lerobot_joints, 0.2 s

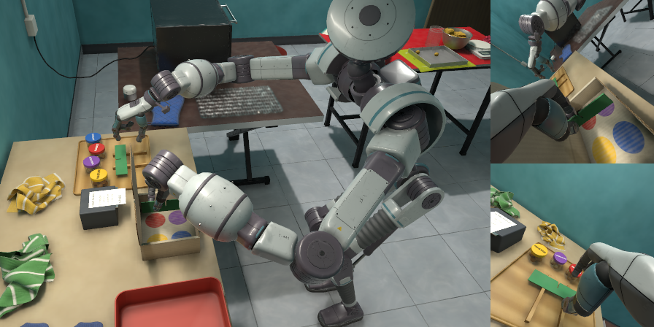R joints 92 47 -56 98 37 -71 46, 886 -263 116, 16 -4 -99, 99 -3 17, 33, tips 22 21 153, 22 95 155, 9 55 93. L joints 95 39 -54 91 89 -74 -53, 808 119 121, 22 0 -98, 1 100 0, 0, tips 22 -47 153, 30 -65 155, 6 -68 154. Torso joints 362. Base. Camera 803 1108 1047, -21 -76 -62, -97 22 5
{"right_j1.pos": 92.3, "right_j2.pos": 47.3, "right_j3.pos": -56.4, "right_j4.pos": 98.4, "right_j5.pos": 37.1, "right_j6.pos": -70.8, "right_j7.pos": 46.3, "right_grip.pos": 28, "right_thumb_x.pos": 21.6, "right_thumb_y.pos": 21.0, "right_thumb_z.pos": 153.5, "right_index_x.pos": 21.9, "right_index_y.pos": 94.8, "right_index_z.pos": 154.6, "right_middle_x.pos": 8.6, "right_middle_y.pos": 54.6, "right_middle_z.pos": 92.8, "left_j1.pos": 94.8, "left_j2.pos": 39.3, "left_j3.pos": -53.8, "left_j4.pos": 90.8, "left_j5.pos": 89.0, "left_j6.pos": -74.2, "left_j7.pos": -53.2, "left_grip.pos": 0, "left_thumb_x.pos": 21.6, "left_thumb_y.pos": -47.1, "left_thumb_z.pos": 153.0, "left_index_x.pos": 29.5, "left_index_y.pos": -65.4, "left_index_z.pos": 155.0, "left_middle_x.pos": 5.8, "left_middle_y.pos": -67.5, "left_middle_z.pos": 154.4, "t1.pos": 362.5, "forward.pos": 0.0, "left.pos": 0.0, "turn_left.pos": 0.0}

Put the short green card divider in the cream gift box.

{"right_j1.pos": 95.5, "right_j2.pos": 44.2, "right_j3.pos": -56.8, "right_j4.pos": 87.9, "right_j5.pos": 46.7, "right_j6.pos": -70.3, "right_j7.pos": 37.3, "right_grip.pos": 28, "right_thumb_x.pos": 21.1, "right_thumb_y.pos": 20.7, "right_thumb_z.pos": 153.4, "right_index_x.pos": 21.3, "right_index_y.pos": 95.4, "right_index_z.pos": 154.5, "right_middle_x.pos": 7.8, "right_middle_y.pos": 54.6, "right_middle_z.pos": 93.0, "left_j1.pos": 94.8, "left_j2.pos": 39.3, "left_j3.pos": -53.9, "left_j4.pos": 90.9, "left_j5.pos": 88.9, "left_j6.pos": -74.2, "left_j7.pos": -53.0, "left_grip.pos": 0, "left_thumb_x.pos": 22.6, "left_thumb_y.pos": -56.6, "left_thumb_z.pos": 149.9, "left_index_x.pos": 29.2, "left_index_y.pos": -58.5, "left_index_z.pos": 152.6, "left_middle_x.pos": 5.9, "left_middle_y.pos": -65.0, "left_middle_z.pos": 153.3, "t1.pos": 363.0, "forward.pos": 0.0, "left.pos": 0.0, "turn_left.pos": 0.0}
